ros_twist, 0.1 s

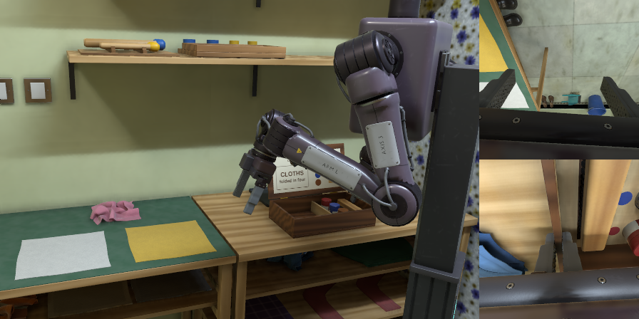R 244 -472 62, 27 -20 -94, 60 80 0, 8. L 335 242 254, 28 27 -92, -69 72 0, 110. Base. Camera -199 1181 662, 49 -83 -27, -86 -51 4

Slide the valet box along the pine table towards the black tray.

right_twist: {linear: {x: -0.068, y: -0.149, z: -0.001}, angular: {x: 0.00, y: 0.00, z: 0.00}}
right_gripper: {position: 0.000}
left_twist: {linear: {x: 0.000, y: 0.000, z: 0.000}, angular: {x: 0.00, y: 0.00, z: 0.00}}
left_gripper: {position: 0.110}
cmd_vel: {linear: {x: 0.000, y: 0.000}, angular: {z: 0.00}}
